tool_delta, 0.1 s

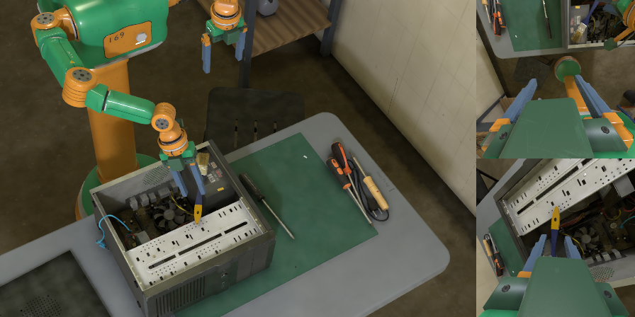R -27 1495 960, 31 91 -28, -94 34 5, 37. L 35 1285 1204, 0 100 0, -86 0 -51, 80. Camera 1690, 5 81 58, 100 -6 0

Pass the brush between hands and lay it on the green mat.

R497500505 L500500500500500500500
